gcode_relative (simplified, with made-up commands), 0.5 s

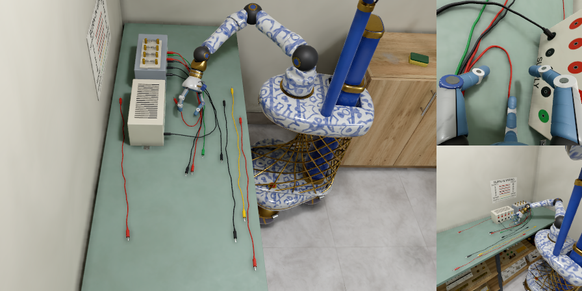R 559 164 31, 19 68 -71, 98 -7 20, 75, tips 0 -46 147, 40 23 146, -35 28 146. Base. Camera 438 1528 1397, -2 -65 -76, -100 -6 7

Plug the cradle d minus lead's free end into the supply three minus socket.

G91 G1 X-39.5 Y-2.7 Z23.6 A0.3 B-0.2 C1.5 S78.9
M100 (middle) -4.8 -3.7 -0.3
